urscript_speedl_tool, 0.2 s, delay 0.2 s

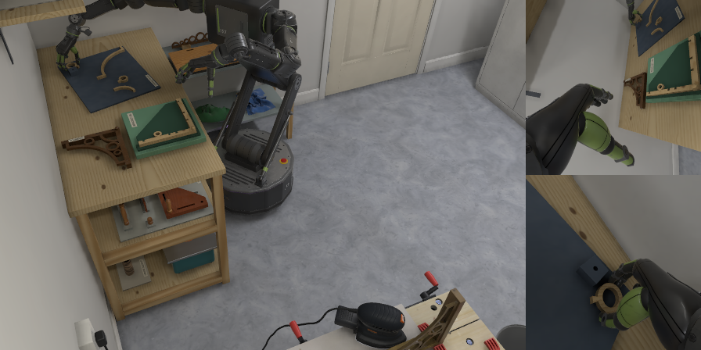R -922 1346 2101, 0 100 0, -65 0 -76, 54, tips 15 12 125, 24 80 126, 6 81 126, -10 40 66, -21 39 59. L -225 1009 1441, -32 91 -28, 85 14 -51, 96, tips 15 12 123, 21 -106 124, 4 -106 125, -13 -107 122, -28 -104 102. Base. Camera 1370, 0 71 71, 100 0 0

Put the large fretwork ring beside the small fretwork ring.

speedl(in_tool([0.000, 0.000, 0.000, 0.00, 0.00, 0.00]), a=5) # right
rq_move(169) # right
set_thumb([0.007, 0.073, -0.012]) # right
set_index([-0.007, -0.044, -0.005]) # right
set_middle([0.000, -0.039, -0.012]) # right
set_ring([0.000, -0.004, -0.017]) # right
set_little([-0.002, 0.000, -0.012]) # right
speedl(in_tool([0.000, 0.000, 0.000, 0.00, 0.00, 0.00]), a=5) # left
rq_move(0) # left
set_thumb([0.000, 0.000, 0.000]) # left
set_index([0.000, 0.000, 0.000]) # left
set_middle([0.000, 0.000, 0.000]) # left
set_ring([0.000, 0.000, 0.000]) # left
set_little([0.000, 0.000, 0.000]) # left
set_base([0.000, 0.000, 0.00])
